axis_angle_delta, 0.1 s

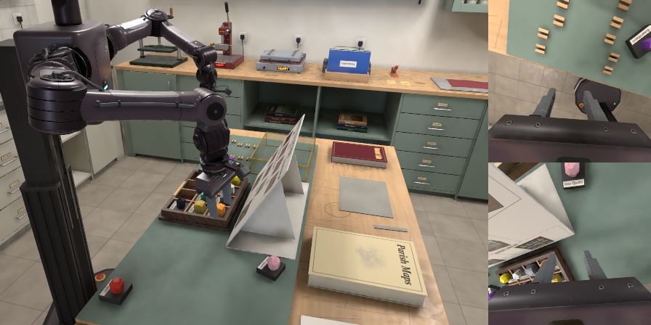R 467 -371 147, 10 13 -99, -63 -76 -16, 50. L 451 288 124, 0 0 -100, -15 -99 0, 50. Base. Camera 426 -1159 673, 11 89 -45, 99 -11 2

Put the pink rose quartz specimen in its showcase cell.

right position: -0.6 -0.5 -0.3; rotation: -0.88 -0.40 0.25 0.1
left position: 0.0 0.1 0.0; rotation: -0.93 -0.34 0.13 0.1
base: 0.0 0.0 0.0
